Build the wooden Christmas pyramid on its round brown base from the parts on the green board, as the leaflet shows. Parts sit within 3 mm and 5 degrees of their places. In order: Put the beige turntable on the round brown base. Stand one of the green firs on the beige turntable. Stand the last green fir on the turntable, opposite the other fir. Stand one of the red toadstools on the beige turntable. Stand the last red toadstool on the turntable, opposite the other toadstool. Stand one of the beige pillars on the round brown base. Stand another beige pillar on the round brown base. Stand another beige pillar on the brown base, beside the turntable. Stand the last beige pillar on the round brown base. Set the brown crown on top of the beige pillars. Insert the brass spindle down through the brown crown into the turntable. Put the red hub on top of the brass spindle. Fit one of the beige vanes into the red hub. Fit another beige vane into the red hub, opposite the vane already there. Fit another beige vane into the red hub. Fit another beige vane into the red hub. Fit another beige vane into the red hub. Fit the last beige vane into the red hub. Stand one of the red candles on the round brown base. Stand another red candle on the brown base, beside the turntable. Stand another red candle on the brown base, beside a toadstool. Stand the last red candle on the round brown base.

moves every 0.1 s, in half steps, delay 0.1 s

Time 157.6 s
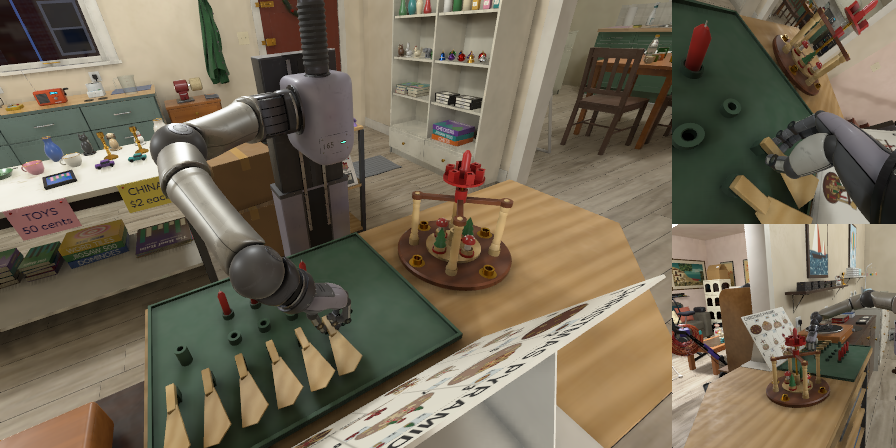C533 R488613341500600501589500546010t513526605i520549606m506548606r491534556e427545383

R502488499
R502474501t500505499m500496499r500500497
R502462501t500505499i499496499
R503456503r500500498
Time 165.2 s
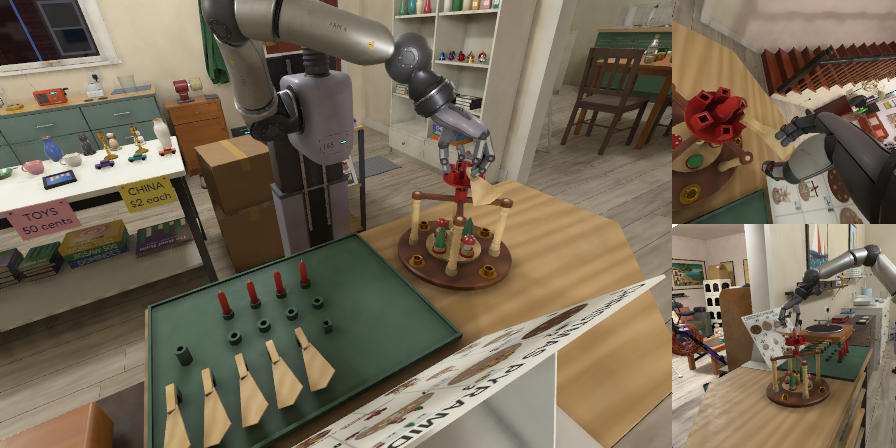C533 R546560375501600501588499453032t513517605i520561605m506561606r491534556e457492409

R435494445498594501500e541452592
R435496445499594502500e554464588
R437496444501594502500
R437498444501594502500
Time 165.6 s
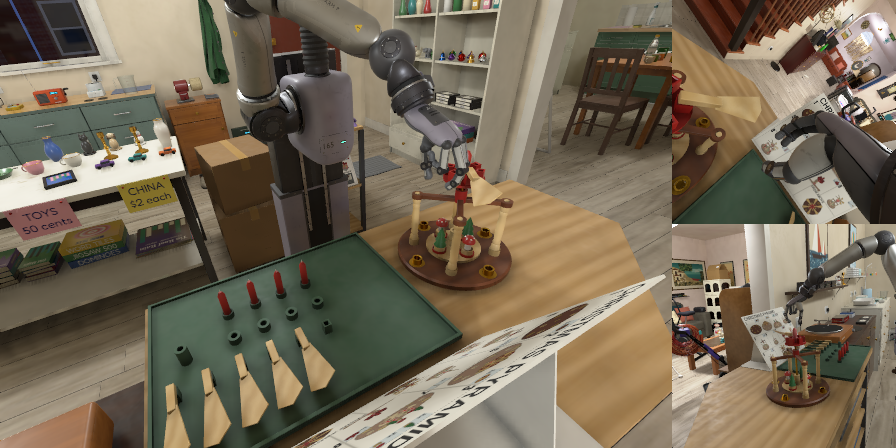C533 R534559365502600500550499413032t513517605i520561605m506561606r491534556e464485423

R436498442498594501500
R434502443499592502500
R432504441499592502500
R429508440501588502500e552526484
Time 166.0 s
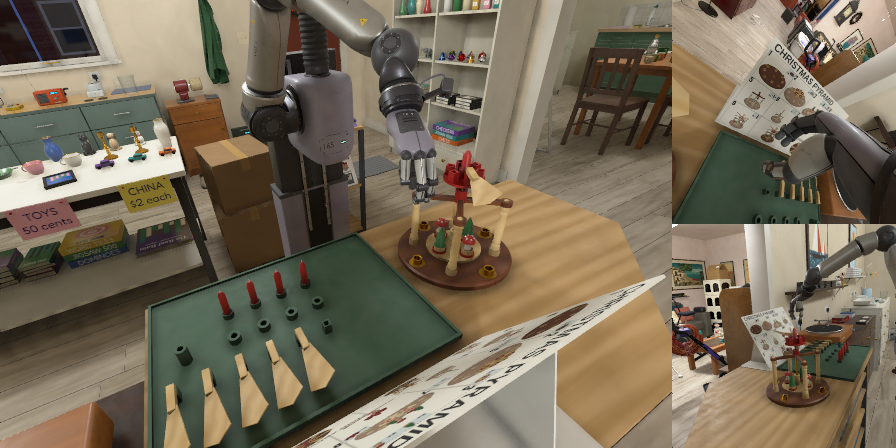C533 R522559355501600500495500400032t513517605i520561605m506561606r491534556e475486429

R426510435501586502500
R420512430501582502500
R413518426501576502500
R408524424501570502500
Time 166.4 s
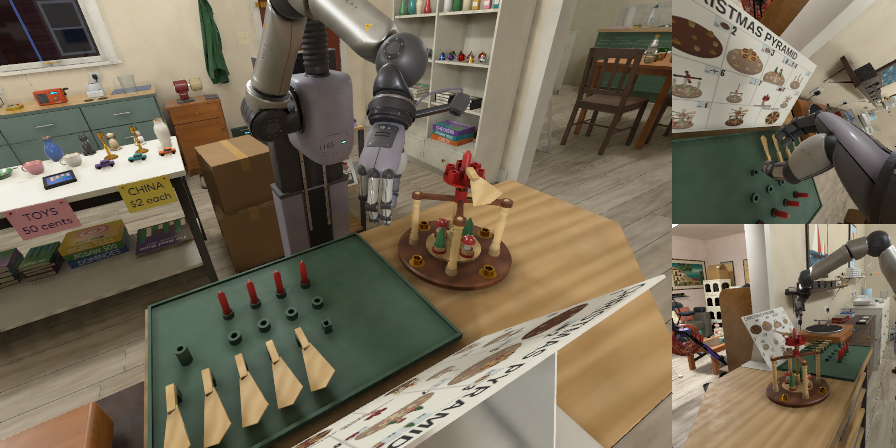C533 R509560343501600500446500416032t513517605i520561605m506561606r491534556e482492422

R401534422500562500500
R396544421500556500500e489548417
R394558426498548501500e481550418
R391572437499538502500
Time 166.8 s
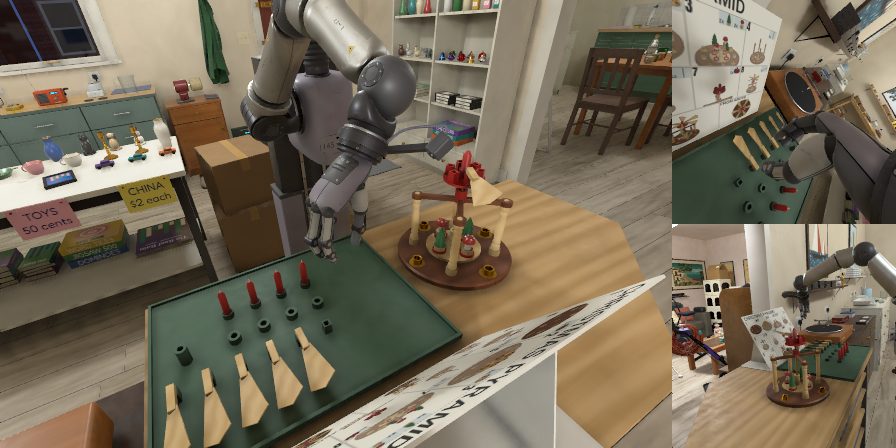C533 R492567329501600501419501441032t513517605i520561605m506561606r491534556e481500408

R389588459499524502500
R387600480500512500500
R384604502
R385604512498502501500
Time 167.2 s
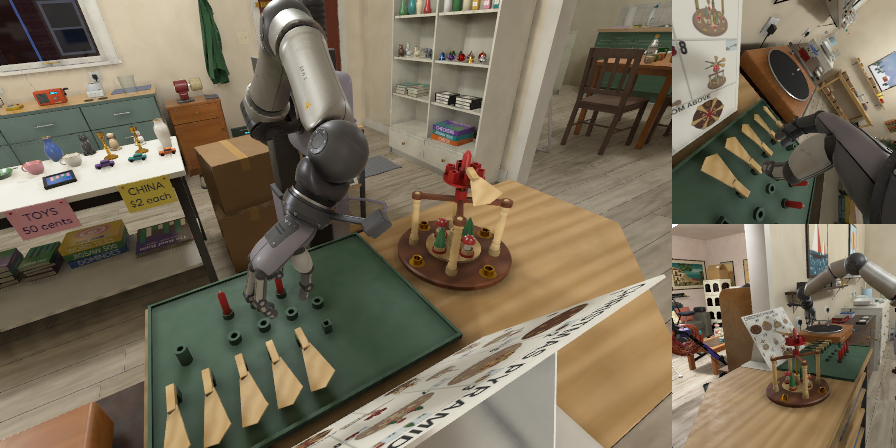C533 R472583322500600501411501454032t513517605i520561605m506561606r491534556e476506399

R402600513
R425596508
R453582504e491538469
R475564501500500500500e494536475
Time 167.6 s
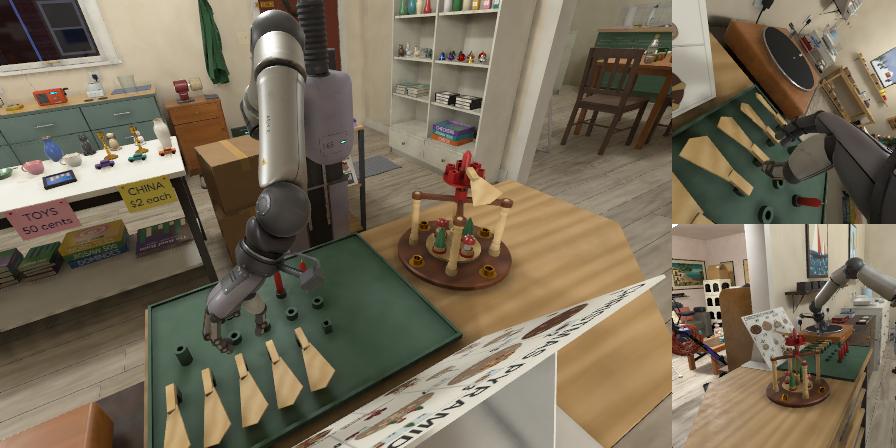C533 R455600323500600500411500454032t513517605i520561605m506561606r491534556e474511394

R490544501
R497528503
R501514504
hold
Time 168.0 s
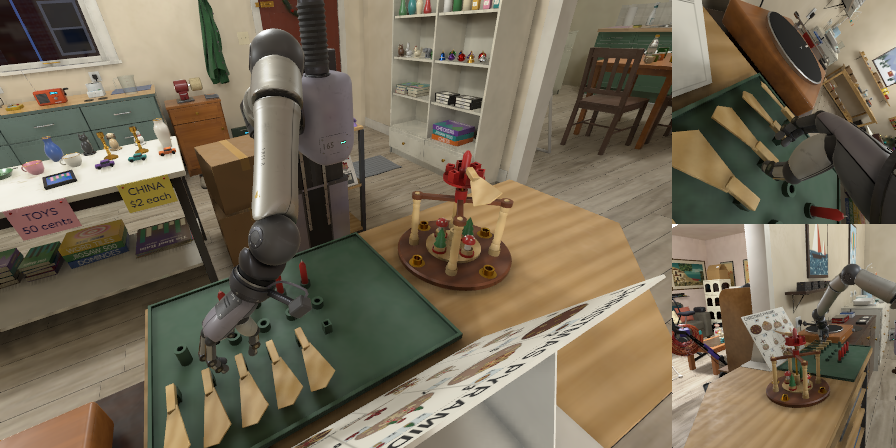C533 R453609323500600500411500454032t513517605i520561605m506561606r491534556e474515392

hold
R501498502
hold
R501500502t500505500i500496500m500495499
R501510502m500494499
R501520502t500505500i500496500m500494500
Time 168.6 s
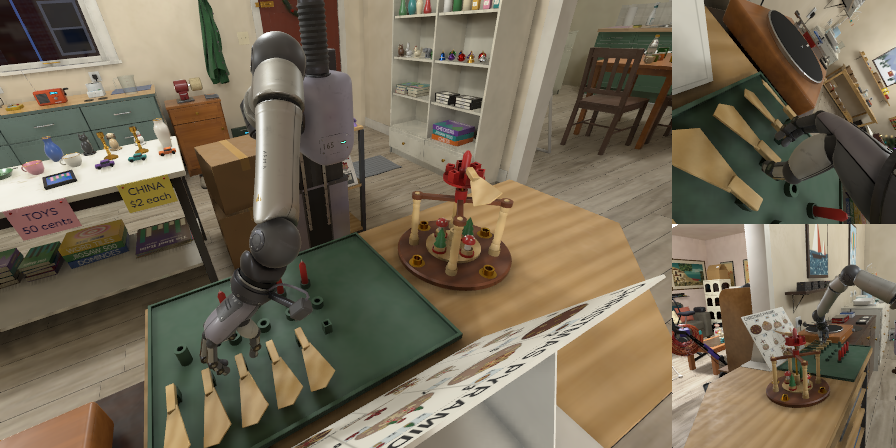C533 R453609323500600500411500454028t513519605i520560605m506559605r491534556e474516392

R501524502t500505500i500496500m500495500
R502520501t500504500i500496500m500495500
R501512504t500504500i500496500m500495500
Rt500504500i500496500m500495500
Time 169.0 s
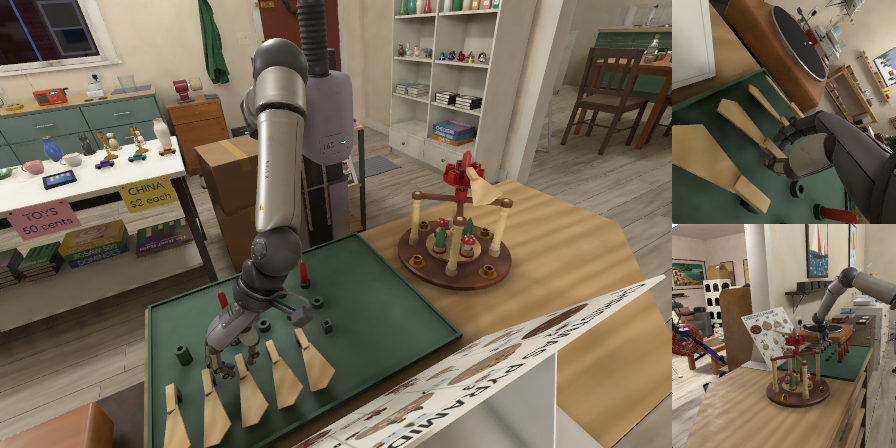C533 R453613323500600500411500454016t513525605i520555605m506553605r491534556e475519390

Rt500504500i500496500m500495500
R501498502t500505500i500496500m500499500
Rt499501500i500495500
Ri500495500
